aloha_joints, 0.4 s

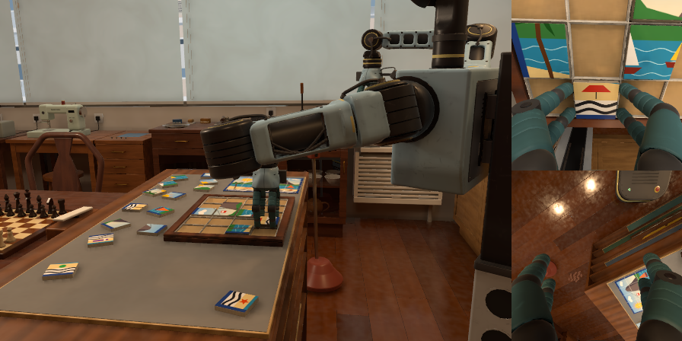R joints -5 120 14 100 -59 92 106, 412 -412 265, 0 0 -100, 0 100 0, 112, tips 19 -66 131, 19 66 131, -19 66 131, -19 -66 131. L joints 74 48 -84 116 -102 90 9, 411 148 39, 0 0 -100, 51 -86 0, 54, tips 19 34 131, 19 -36 131, -19 -36 131, -19 34 131. Torso joints 704. Base. Camera -234 952 397, 63 -74 -22, -77 -64 -2
[1.290, 0.833, -1.459, 2.024, -1.780, 1.564, 0.150, 0.49, 0.019, 0.034, 0.131, 0.019, -0.036, 0.131, -0.019, -0.036, 0.131, -0.019, 0.034, 0.131, -0.093, 2.099, 0.246, 1.742, -1.029, 1.602, 1.842, 1.00, 0.019, -0.066, 0.131, 0.019, 0.066, 0.131, -0.019, 0.066, 0.131, -0.019, -0.066, 0.131, 0.704, 0.000, 0.000, 0.000]

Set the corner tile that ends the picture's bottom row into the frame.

[1.294, 0.834, -1.455, 2.027, -1.775, 1.570, 0.152, 0.62, 0.019, 0.047, 0.131, 0.019, -0.046, 0.131, -0.019, -0.046, 0.131, -0.019, 0.046, 0.131, -0.093, 2.099, 0.246, 1.742, -1.029, 1.602, 1.842, 1.00, 0.019, -0.066, 0.131, 0.019, 0.066, 0.131, -0.019, 0.066, 0.131, -0.019, -0.066, 0.131, 0.704, 0.000, 0.000, 0.000]
